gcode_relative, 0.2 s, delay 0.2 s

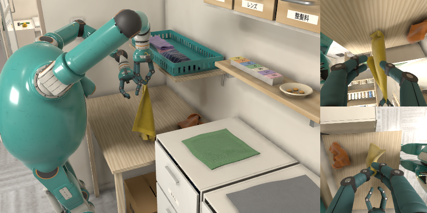R 399 -103 327, 0 -4 -100, -100 1 0, 0, tips 0 -6 146, 12 3 147, -12 6 147. L 398 92 185, -3 -77 -64, 96 -19 19, 27, tips 0 22 145, 12 -22 146, -12 -22 146. Base. Camera -68 -1414 868, 34 83 -43, 92 -39 -3

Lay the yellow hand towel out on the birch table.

T1 G91 G1 X0.0 Y0.0 Z0.0 A0.0 B0.0 C0.0 S0.4
T2 G91 G1 X0.4 Y-1.2 Z-2.2 A-1.3 B5.4 C4.8 S28.7
T2 M100 (middle) 0.0 1.9 0.5
